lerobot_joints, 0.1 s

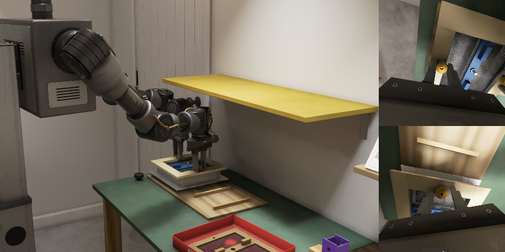R joints 41 -12 -12 49 -23 -91 -68, 617 -56 853, 0 0 -100, -95 -31 0, 41. L joints 54 -3 -19 29 -60 -74 -112, 637 119 854, 0 0 -100, -9 -100 0, 25. Torso joints 859. Base. Camera -462 -1445 1456, 58 78 -24, 80 -60 0
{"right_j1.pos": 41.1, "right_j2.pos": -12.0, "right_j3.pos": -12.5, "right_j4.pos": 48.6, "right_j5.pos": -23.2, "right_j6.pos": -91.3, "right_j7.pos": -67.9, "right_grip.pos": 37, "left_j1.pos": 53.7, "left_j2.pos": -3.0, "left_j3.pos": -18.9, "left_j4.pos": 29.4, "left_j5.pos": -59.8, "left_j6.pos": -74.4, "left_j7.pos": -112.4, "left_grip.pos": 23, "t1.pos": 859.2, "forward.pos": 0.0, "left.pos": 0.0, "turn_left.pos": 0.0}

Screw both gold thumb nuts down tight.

{"right_j1.pos": 43.3, "right_j2.pos": -11.1, "right_j3.pos": -11.6, "right_j4.pos": 45.3, "right_j5.pos": -35.6, "right_j6.pos": -89.9, "right_j7.pos": -87.1, "right_grip.pos": 37, "left_j1.pos": 53.7, "left_j2.pos": -3.0, "left_j3.pos": -18.7, "left_j4.pos": 29.7, "left_j5.pos": -60.5, "left_j6.pos": -74.9, "left_j7.pos": -111.9, "left_grip.pos": 1, "t1.pos": 858.0, "forward.pos": 0.1, "left.pos": 0.0, "turn_left.pos": 0.0}
